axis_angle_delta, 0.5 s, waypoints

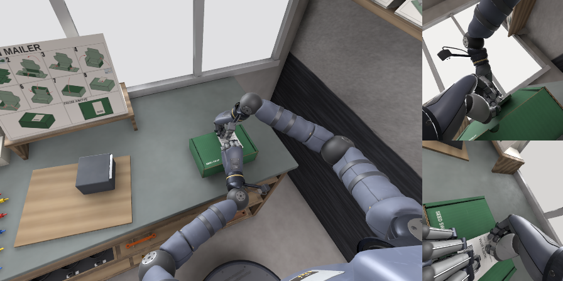R 636 -156 90, -16 -11 -98, 84 51 -20, 12, tips 15 33 125, 21 59 125, 4 60 125, -12 61 122, -27 63 109. L 571 -153 102, 79 -32 -53, -49 20 -85, 10, tips 15 -28 124, 16 -62 125, 6 -43 70, -10 -41 62, -22 -40 56. Base. Camera 192 187 810, 50 -32 -81, -45 -89 7

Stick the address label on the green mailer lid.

right position: -0.2 -0.1 -0.8; rotation: -0.35 0.94 0.01 0.8; gripper: 1.8; thumb: 0.0 0.0 0.0; index: 0.1 1.0 0.2; middle: -0.1 0.3 0.2; ring: 0.0 0.0 0.0; little: 0.0 0.0 0.0
left position: 0.6 -0.2 -0.3; rotation: 0.37 0.93 0.02 20.1; gripper: 1.0; thumb: -0.2 0.0 0.1; index: 0.0 0.0 0.0; middle: 0.0 0.0 0.4; ring: 0.0 0.0 0.4; little: 0.1 0.0 0.3
base: 0.0 0.0 0.0
